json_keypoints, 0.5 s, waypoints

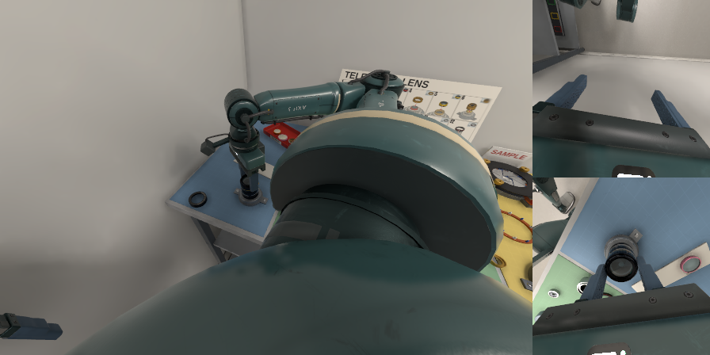R 294 -327 930, 0 0 -100, 89 -46 0, 51. L 347 152 958, 1 1 -100, 0 100 1, 110. Base. Head -58 47. Camera 72 -67 1304, 36 -58 -73, -85 -53 0
{"right": {"points": [294.4, -327.7, 1050.0, 262.4, -311.1, 930.1, 325.6, -343.5, 929.8]}, "left": {"points": [346.5, 151.2, 1078.3, 347.2, 217.4, 958.9, 347.1, 87.4, 957.6]}, "base": [0.0, 0.0, 0.000], "head": [-1.008, 0.821]}

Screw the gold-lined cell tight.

{"right": {"points": [294.1, -327.1, 1049.6, 296.4, -297.0, 929.5, 291.5, -358.2, 929.7]}, "left": {"points": [347.2, 152.4, 1078.3, 347.1, 217.4, 958.3, 347.1, 87.4, 958.3]}, "base": [-0.4, 0.0, 0.000]}
